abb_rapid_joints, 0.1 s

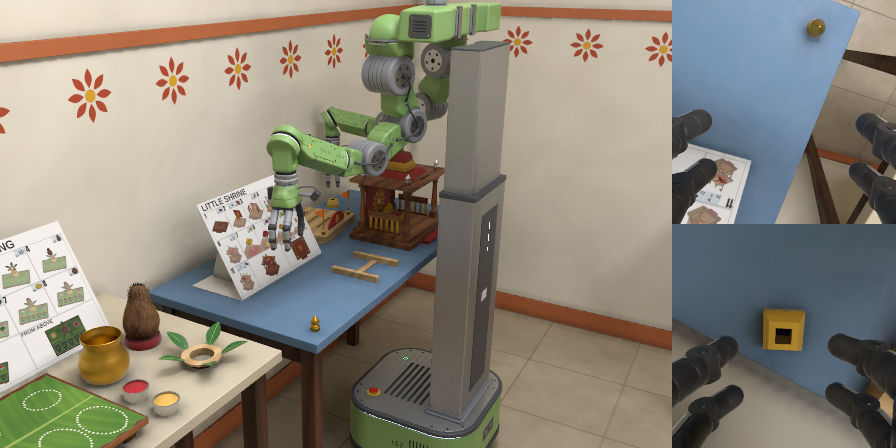R joints 14 19 31 42 143 113 6, 578 -322 105, -1 0 -100, -54 84 1, 57, tips 19 -37 147, 18 36 147, -18 36 147, -18 -37 147. L joints 74 -26 79 60 61 -149 -88, 183 561 234, 0 0 -100, -27 96 0, 92, tips 19 54 147, 18 -54 147, -18 -54 146, -18 54 147. Torso joints 756. Base. Camera -803 1960 895, 48 -81 -34, -86 -51 0
T_ROB_R: MoveAbsJ [14.2,19.4,30.6,41.8,143.0,112.9,6.4], vmax, fine, tool0;
T_ROB_R: g_MoveTo 56.9;
T_ROB_R: Set_thumb [18.8,-36.6,147.0];
T_ROB_R: Set_index [18.4,36.3,146.9];
T_ROB_R: Set_middle [-18.4,36.2,146.9];
T_ROB_R: Set_ring [-18.4,-36.7,146.5];
T_ROB_L: MoveAbsJ [74.4,-26.1,79.0,60.5,60.9,-149.0,-87.5], vmax, fine, tool0;
T_ROB_L: g_MoveTo 92.1;
T_ROB_L: Set_thumb [18.8,53.7,146.9];
T_ROB_L: Set_index [18.4,-54.4,146.6];
T_ROB_L: Set_middle [-18.4,-54.4,146.3];
T_ROB_L: Set_ring [-18.4,54.3,146.8];
Set_torso [756.1];
Set_base [0.0,0.0,0.0];

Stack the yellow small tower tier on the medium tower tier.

T_ROB_R: MoveAbsJ [14.2,22.7,23.3,40.1,147.5,103.8,14.6], vmax, fine, tool0;
T_ROB_R: g_MoveTo 57.3;
T_ROB_R: Set_thumb [18.8,-36.8,147.0];
T_ROB_R: Set_index [18.4,36.6,147.0];
T_ROB_R: Set_middle [-18.4,36.4,146.9];
T_ROB_R: Set_ring [-18.4,-36.3,147.1];
T_ROB_L: MoveAbsJ [74.5,-26.1,79.0,60.5,60.9,-149.0,-87.6], vmax, fine, tool0;
T_ROB_L: g_MoveTo 92.2;
T_ROB_L: Set_thumb [18.8,53.8,146.9];
T_ROB_L: Set_index [18.4,-54.2,146.6];
T_ROB_L: Set_middle [-18.4,-54.1,146.4];
T_ROB_L: Set_ring [-18.4,54.0,146.8];
Set_base [-0.2,0.0,0.0];
